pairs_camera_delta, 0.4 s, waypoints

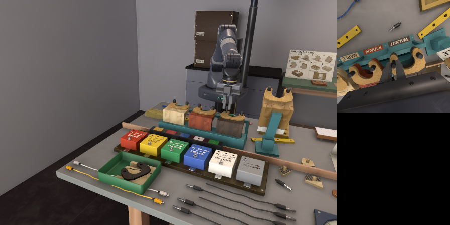R 286 -29 1141, -1 92 39, 90 18 -40, 14. Base. Camera 578, 1 -92 -38

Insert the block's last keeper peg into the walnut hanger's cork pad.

position x=+0 y=+5 z=+2 grip=-6
